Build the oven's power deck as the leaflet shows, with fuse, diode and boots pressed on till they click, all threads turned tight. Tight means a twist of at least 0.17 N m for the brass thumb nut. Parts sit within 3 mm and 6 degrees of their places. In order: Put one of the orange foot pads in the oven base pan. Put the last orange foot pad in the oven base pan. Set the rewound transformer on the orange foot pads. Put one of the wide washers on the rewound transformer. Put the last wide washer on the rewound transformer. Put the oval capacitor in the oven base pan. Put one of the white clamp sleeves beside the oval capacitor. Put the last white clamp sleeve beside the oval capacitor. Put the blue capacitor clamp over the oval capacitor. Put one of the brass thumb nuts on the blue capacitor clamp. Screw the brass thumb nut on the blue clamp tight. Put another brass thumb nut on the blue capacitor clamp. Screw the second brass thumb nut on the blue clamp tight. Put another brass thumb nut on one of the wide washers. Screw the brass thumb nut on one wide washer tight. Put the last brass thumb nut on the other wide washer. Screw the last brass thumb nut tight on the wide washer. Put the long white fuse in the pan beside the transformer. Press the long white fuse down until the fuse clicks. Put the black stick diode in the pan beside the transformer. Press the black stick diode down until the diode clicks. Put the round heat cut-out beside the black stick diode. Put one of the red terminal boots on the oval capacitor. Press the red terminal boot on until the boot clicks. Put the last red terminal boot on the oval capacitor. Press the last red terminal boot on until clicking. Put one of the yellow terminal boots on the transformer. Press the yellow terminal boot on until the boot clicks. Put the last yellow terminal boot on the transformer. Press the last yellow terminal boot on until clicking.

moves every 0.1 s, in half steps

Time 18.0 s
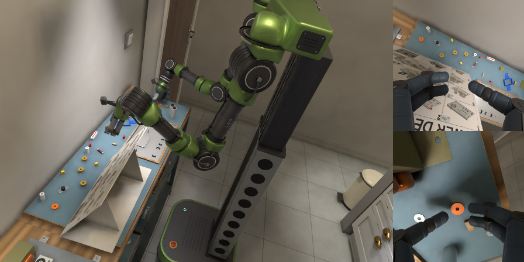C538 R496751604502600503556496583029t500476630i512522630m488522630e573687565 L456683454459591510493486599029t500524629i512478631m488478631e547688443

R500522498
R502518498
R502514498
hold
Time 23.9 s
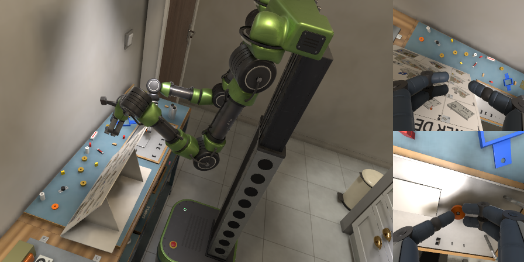C538 R487749537500600503490497599011t500485629i512514631m488514630e572688553 L456683454459591510493485599029t500524629i512478631m488478631e547688443

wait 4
R504510502t500504497m500498499
R504520502
R504522502
R502518500t500503498i500498499m500499499
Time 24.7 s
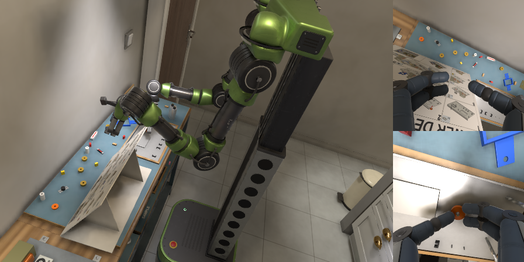C538 R488751537500600503490497599011t500485629i512514631m488514630e572688553 L456683454459591510493485599029t500524629i512478631m488478631e547688443

Rt500501500i500499500m500499500
R502506502t500499501i500501500m500501500
Rt500498500i500502500m500502500
Rt500496500i500504500m500504500
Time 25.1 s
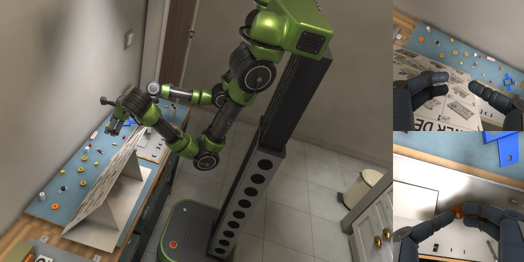C538 R488753537500600503490497599012t500485629i512515631m488514631e572688553 L456683454459591510493485599029t500524629i512478631m488478631e547688443

Rt500495500i500505500m500505500
Rt500494500i500505500m500505500
Ri500504500m500504500
hold
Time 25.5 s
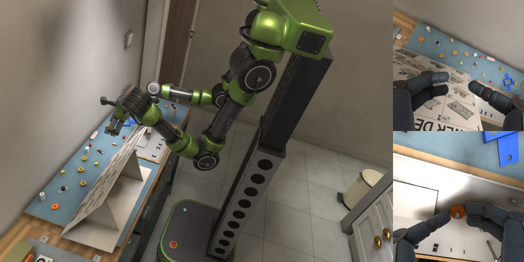C538 R488753537500600503490497599024t500479629i512520631m488520631e572688553 L456683454459591510493485599029t500524629i512478631m488478631e547688443

Rt500499501
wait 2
R502496500
R502488500
R502476500
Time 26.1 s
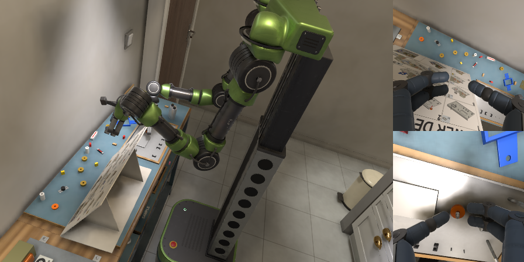C538 R488752537500600503490497599026t500478630i512521631m488521631e572688553 L456683454459591510493485599029t500524629i512478631m488478631e547688443

R502460500
R502448500
R502450500
R502458500
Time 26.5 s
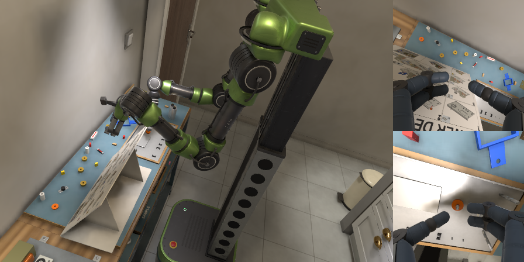C538 R488745537499600503490497599026t500478630i512521631m488521631e573688553 L456683454459591510493485599029t500524629i512478631m488478631e547688443

hold
hold
hold
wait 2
R502494502 L504494500
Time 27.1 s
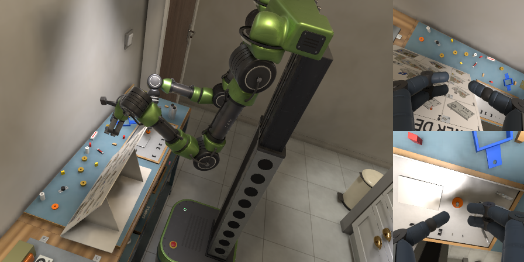C538 R488743537500600503490497599026t500478630i512521631m488521631e572688553 L456683454459591510493485599029t500524629i512478631m488478631e547688443

R502480502e498482500 L504480500e498482500
R502462500e498464500 L502462500e498464500
R502444500e498448500 L502444500e496448500
R502436500e498442500 L502436500e494442500
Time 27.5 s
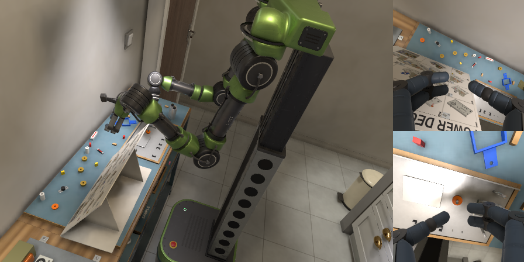C538 R488738537500600503490497599026t500478630i512521631m488521631e572684553 L456679454459591510493485599029t500524629i512478631m488478631e546684443

R502436500e498442500 L504436500e496442500
R502448500e498442500 L502446502e502442500
R502466500 L502466502
hold
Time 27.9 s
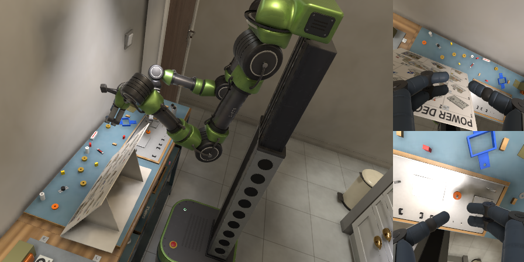C538 R488730537500600503490497599026t500478630i512521631m488521631e572675553 L456670454459591510493485599029t500524629i512478631m488478631e546676443

hold
hold
hold
R502486506t500492500i500508500m500508500 L498506494496506500500
R498474516t500484507i500517507m500517507 L494516490494516500500
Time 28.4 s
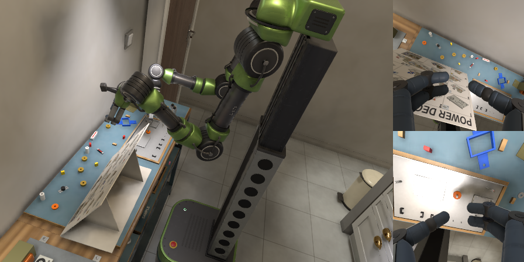C538 R488729537500600503490497599029t500476630i512522631m488522631e572675553 L456670454459591510493486599029t500524629i512478631m488478631e547675443

R490468540500498500500t500478515i500523516m500523516 L488528482486530504500
R477470568500496500500t500476514i500526514m500526514 L482538476480542510500
R465476604500494500500t500473509i500523508m500523508 L474552468472552522500
R457484630498494500500t500480503i500518502m500519502 L470566464466558536500
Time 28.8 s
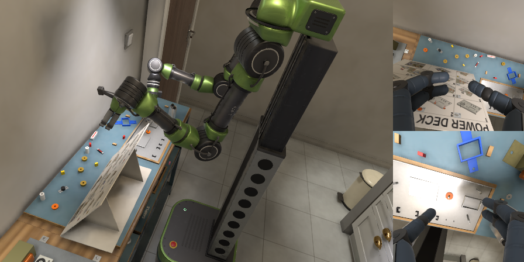C538 R485725545500600503488497599086t500448645i512552646m488551646e569674555 L453675450457590510512495599029t500524629i512478631m488478631e545674442

R449488648498494500500 L468572460458564544500
R449494656498494500500i500506500m500506500 L468574460448566546500
R449496658500494502500 L470570462438570544500
R449500658500496504500 L472568464428572537500
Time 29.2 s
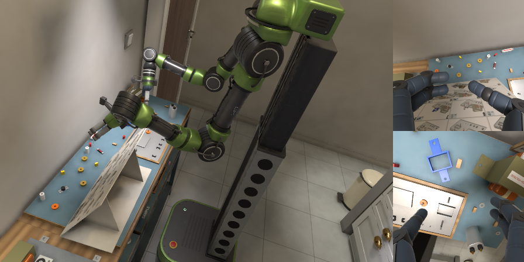C538 R476724568499600502485498599109t500436646i512563647m488563647e558670562 L447686444441580506542525587029t500524629i512478631m488478631e549675443

R451504652500494504500 L472564466422576529500
R453508644500494502500 L474558468420578521500
R459514624498492498500 L474554470420582513500
R467518598498492496500 L474552470422584505500
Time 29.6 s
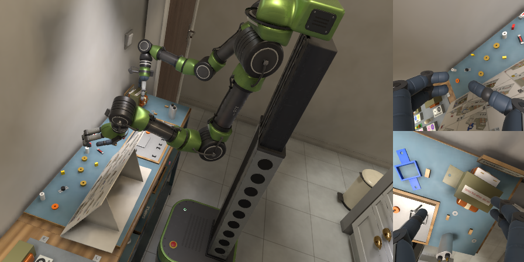C538 R469725590498600501482499598110t500436646i512563647m488563647e545663572 L442696439431572501564561547029t500524629i512478631m488478631e549675444

R479524564 L474552470424586495500
R490526536500496498500 L474550468428588485500
L472552466432588473500
L470552464438588464500
